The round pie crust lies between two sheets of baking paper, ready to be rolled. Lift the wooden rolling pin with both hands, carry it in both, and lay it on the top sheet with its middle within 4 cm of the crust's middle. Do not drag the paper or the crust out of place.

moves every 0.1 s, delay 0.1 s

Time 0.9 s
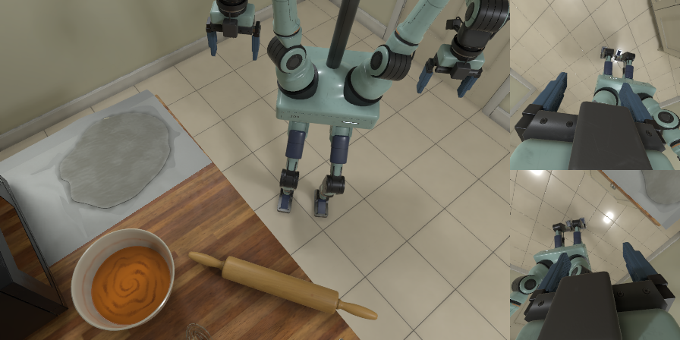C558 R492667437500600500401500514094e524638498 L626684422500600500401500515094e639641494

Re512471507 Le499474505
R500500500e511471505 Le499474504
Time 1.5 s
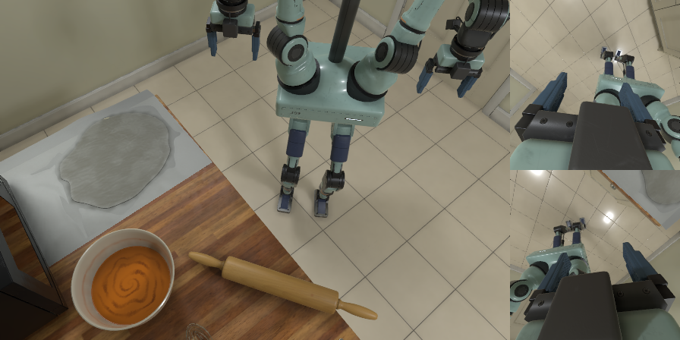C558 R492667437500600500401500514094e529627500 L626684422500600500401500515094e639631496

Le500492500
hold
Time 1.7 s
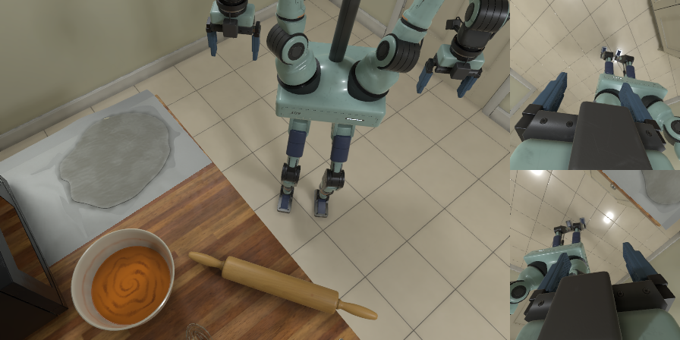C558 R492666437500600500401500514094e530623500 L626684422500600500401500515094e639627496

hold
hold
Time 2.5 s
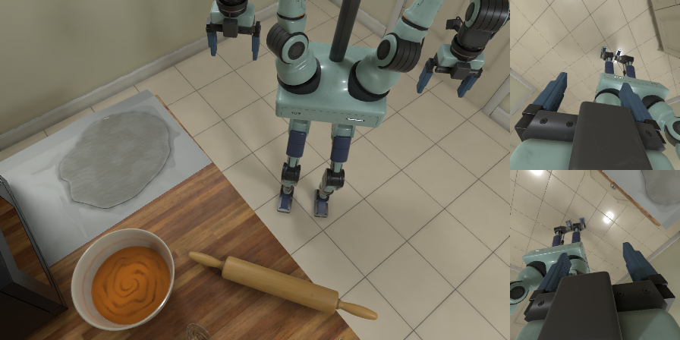C558 R492667436500600500401500516094e530623499 L625684421499600500401499514094e639627495

R496517465495516497495 L480513462496489509495
R494521455494520496500 L475516451496486512500
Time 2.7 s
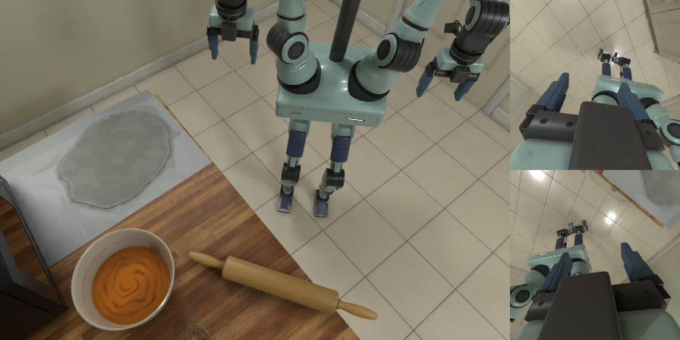C558 R492669432501600497403502523083e527623497 L623686417496600499400496509083e639626490

R494524450493522496495 L472518446495485513495
R493525447493523496500 L470519442495485513500
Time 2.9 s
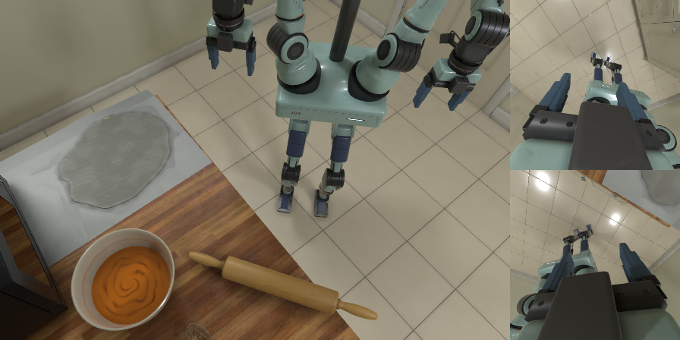C558 R491673425503600494406505534078e523623493 L619689409489599496401489501078e640626482

R493526445492523496495 L469520440495485513495
R493526444492523496500 L468520439495484513500
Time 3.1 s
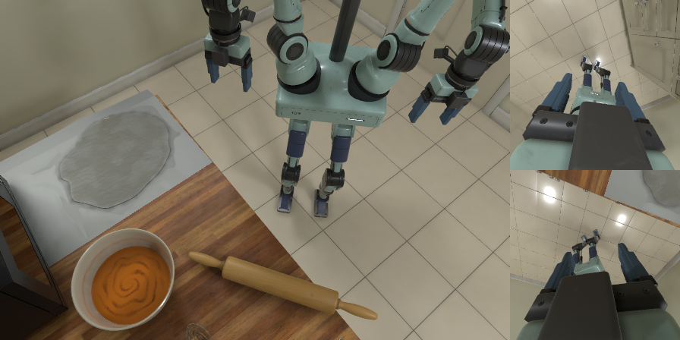C558 R489677416504599489412509547073e517624489 L613692399482598492402481492073e641626474

R492526442492523496495 L468520438495484513495
R492526442492523495500 L468520437495484513500
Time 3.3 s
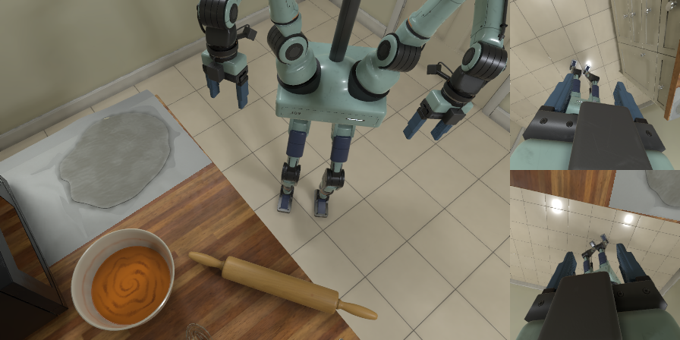C558 R488682406505599484419513558068e509626485 L608696388476596488405474484068e641628465

R492526442492523495495 L468520436495484513495
R492526441492523496500 L467520436495484513500
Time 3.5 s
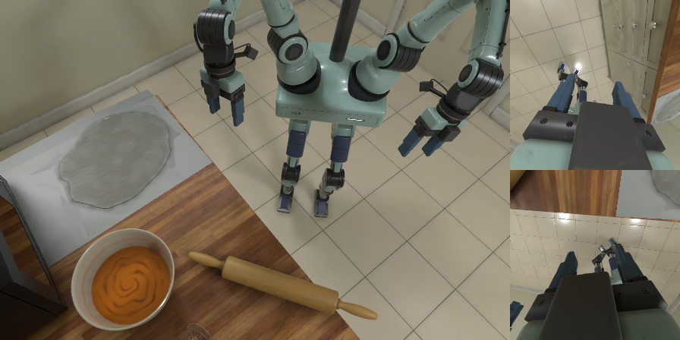C558 R486686396505598480428518567063e499631480 L602699378470594483409466476063e642630456

R492526441492522496494 L467519436494484513495
R492527441492523496500e467534461 L468519436494485513500
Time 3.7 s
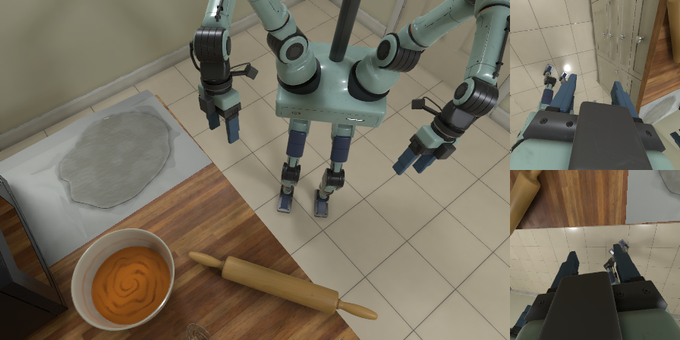C558 R485691386505597475439523576057e491636474 L597703367465591477415459468058e641634447

R492527442492523496495e476533460 L469519436494485513494
R492527442492523496500e484531460 L470519437495484513500
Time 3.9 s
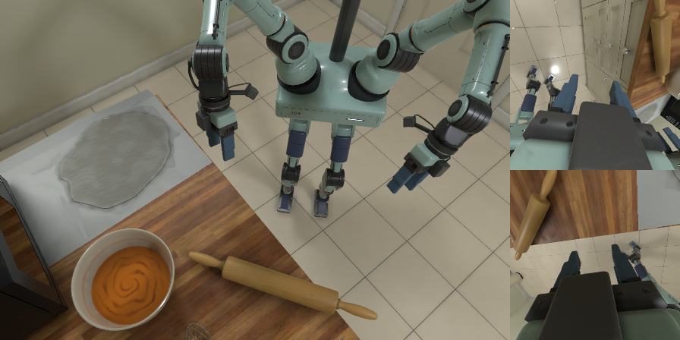C558 R483695376503595470450528582052e486642467 L591706356460587471421451462052e640638439

R491526444492523497494e491529459 L471519438495484514494
R491526445492523497500 L471518439495484514500
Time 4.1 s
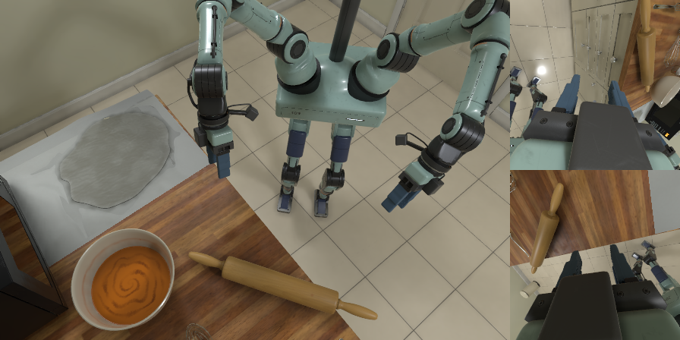C558 R482700367502594465462533587046e484647460 L586710346457583465429445456046e638643431

R491526447492523496500 L472519440494484513500
R492525450492523496500 L474517443494484513500
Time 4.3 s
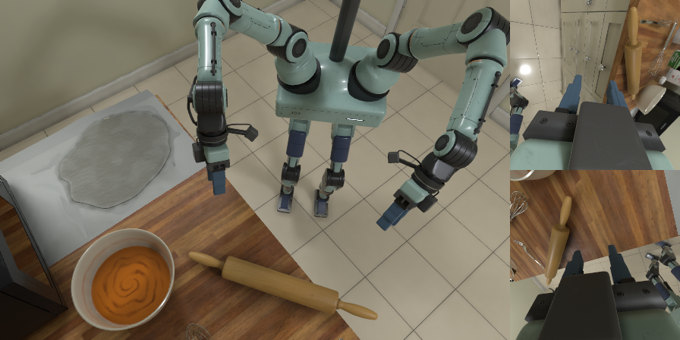C558 R480704357498592462475537590046e483652453 L581713335453578459438438451046e635648424

R491524454492523496500 L476516447494484513500
R492523457493523497500 L478515450495484513500
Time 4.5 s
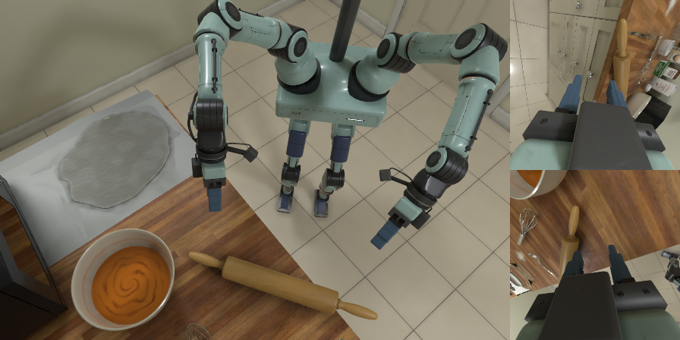C558 R479709349496591458489541590046e484656447 L576716326452574452448432448046e632653419

R492522460493523497500 L480515454495484513500
R493520466493522497500 L483514459495485512500
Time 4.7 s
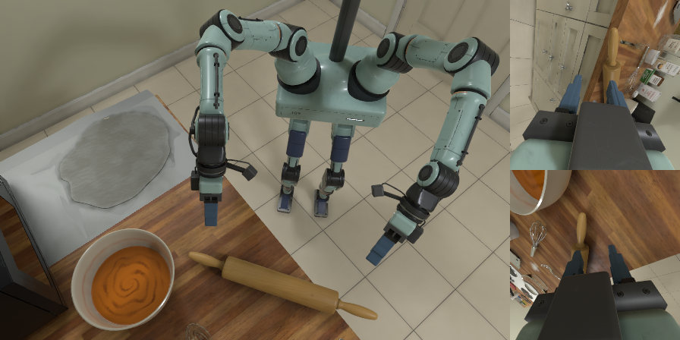C558 R477713342492589455502545589046e486660442 L573719317451569446458427445046e628659414

R493518473493521497500 L486512466495486512500
R495514481494517497500 L491509475496489509500
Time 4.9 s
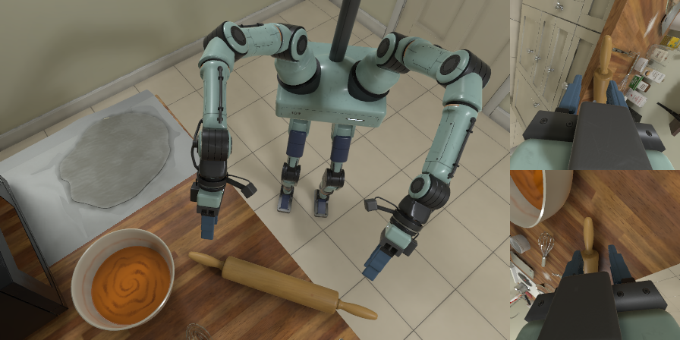C558 R476716336488587453515548586046e488664438 L570722310451564440469423444046e625663411

R496510488496512498500 L494506484497491507500
R498506494497506499500 L497503491
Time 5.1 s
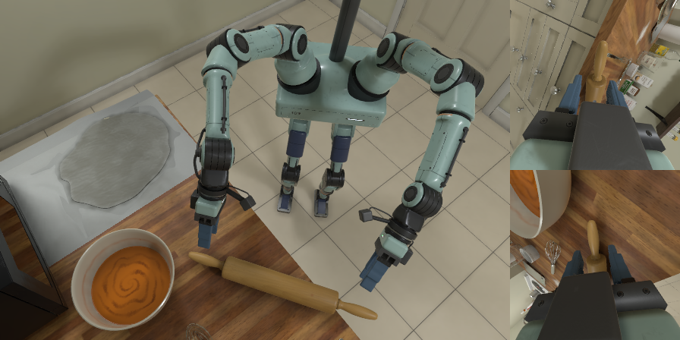C558 R475719333484586452525551583046e489665436 L568723306452560436477421444046e623665409

hold
L500500499
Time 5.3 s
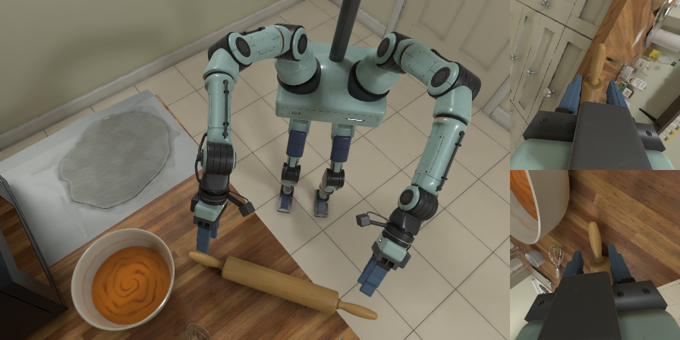C558 R475720332483586451528552581046e490665435 L567724305453558434481420444046e623666409

hold
hold
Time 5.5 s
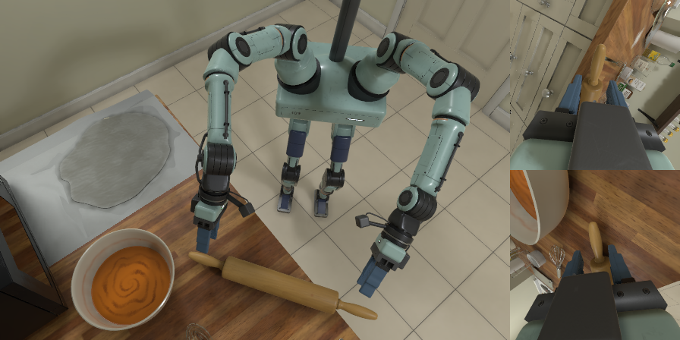C558 R475720332483585451528552581046e489665435 L567724304453558433481420444046e623666409

R500505497 L500503495
R500511494501500500500 L499506489501499499500
R500518490 L497511483
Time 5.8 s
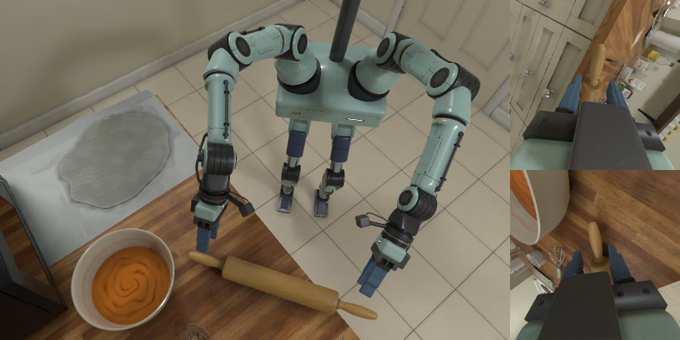C558 R475721332483585451528552581046e490666435 L567724304453558433481420444046e622667408

R498522487 L495514480502499499500
R497523487 L494516480
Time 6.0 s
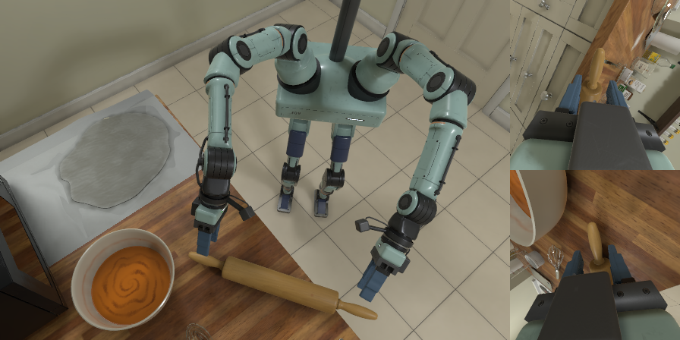C558 R475724330483586451528552581046e490669432 L567726301454559434481420443046e619671406

R496522488 L494515481
R497519489 L495513483
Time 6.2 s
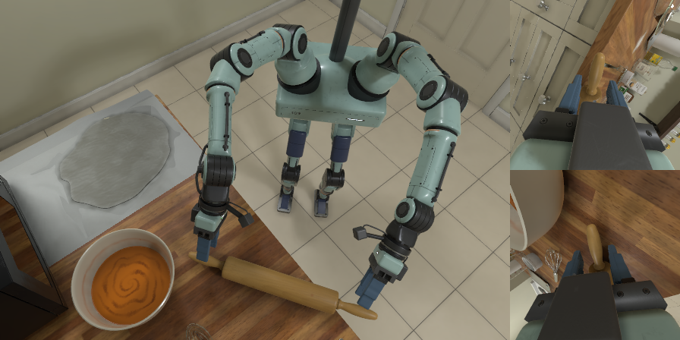C558 R474728327483586452528551581046e491673430 L566729297454560434480421442046e616677404

R497515491 L495511486
R498510494
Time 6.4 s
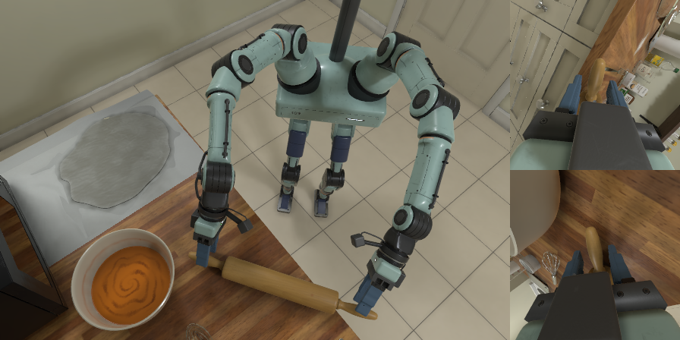C558 R474731326483586451528551581046e492676428 L565731294454560434480421442046e614682403

L498503496
hold
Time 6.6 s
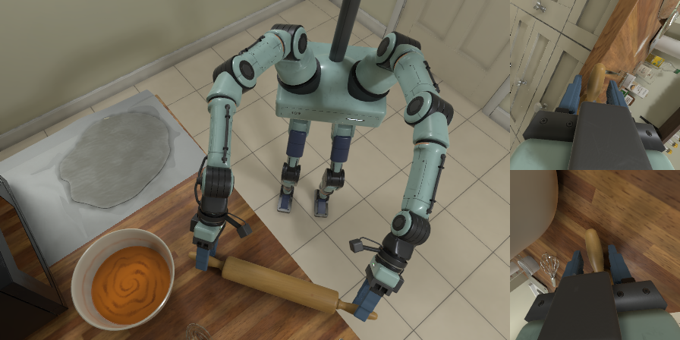C558 R473733325483586451528551581046e492677427 L564733293454560434480421442046e613684402

R500499500500501501460 L500500500500500500460
R500500500500501501460 L500500500500500500460
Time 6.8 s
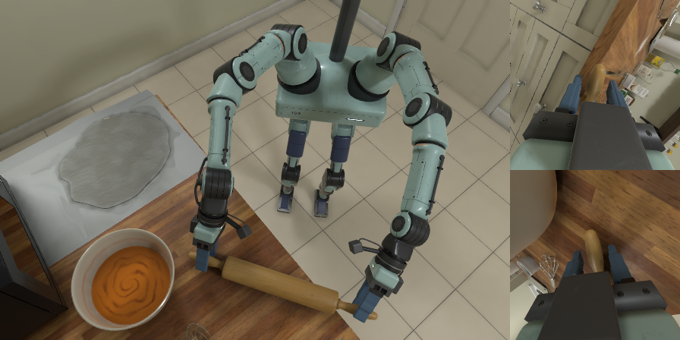C558 R473733324483586451528552581046e492677427 L564732293454560434480421442046e613684402

R500500500500500500466 L500500500500500500466
hold
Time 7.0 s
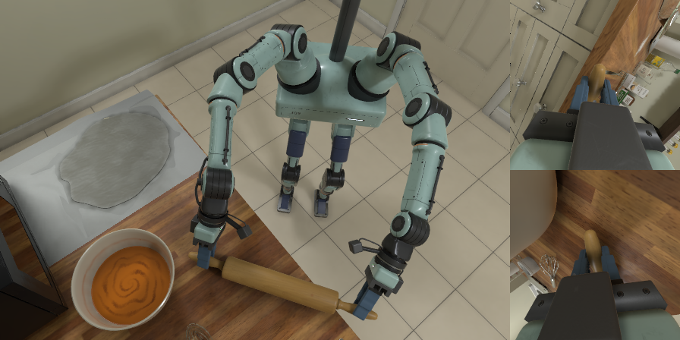C558 R473733325482586452528552581025e493677427 L564732293454560434480421442025e613684402

R500499500 L500499500
R500492500 L500493500
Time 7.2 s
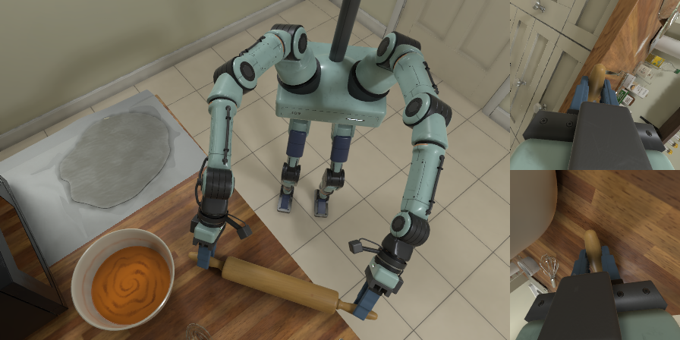C558 R473733325483586451528552581025e492677427 L564732293454560434480421442025e613684402

R499483501 L499484501
R496469503e499491504 L497469503
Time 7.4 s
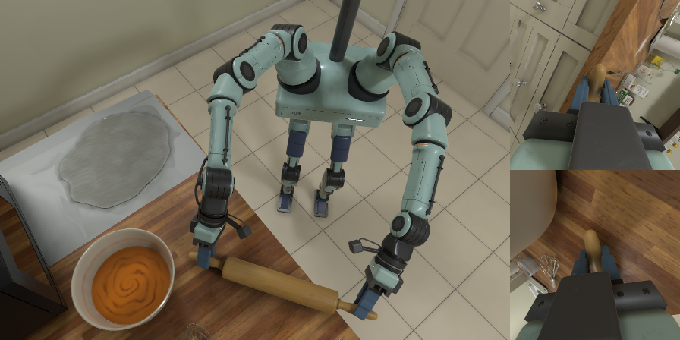C558 R473733325483586452528551581025e493677427 L564732293454560434480421442025e612683402

R494461506e498488505 L494460505
R492463508 L492463508
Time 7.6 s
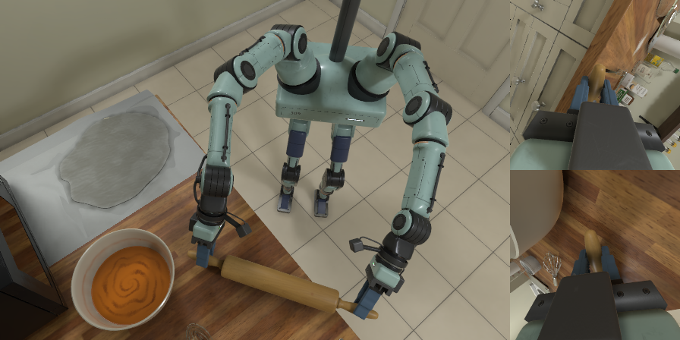C558 R473727325483586452528551581025e492675428 L564727293454560434481421442025e612679403

R491472508 L491472508
R493484506 L494485506
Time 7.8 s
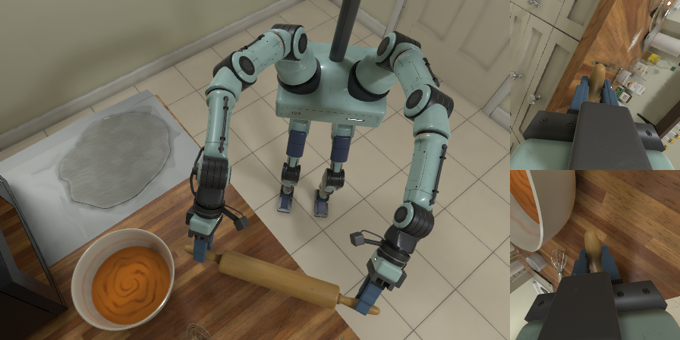C558 R471721326483586451528552581025e492673429 L562720295454560434480421442025e611675405

L497493503
L499497501499501500500
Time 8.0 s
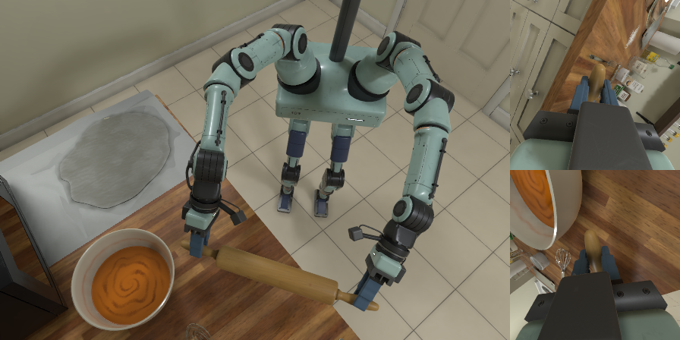C558 R470718327483586451528551581025e492672430 L561718296455560434480421442025e611674405

hold
hold
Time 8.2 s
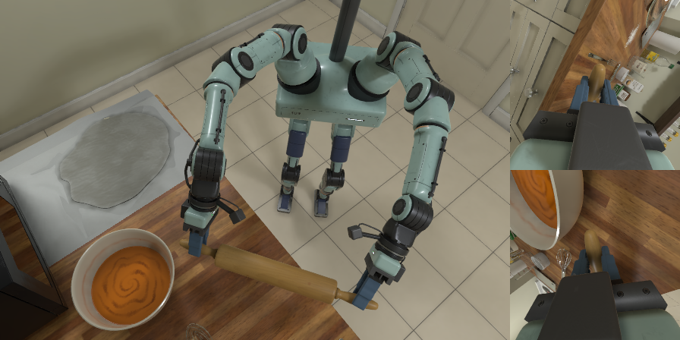C558 R470718327483586451528552581025e492672430 L561717296454560434480421442025e611674405

R495499506500501500500 L495499505
R488499513 L487499510
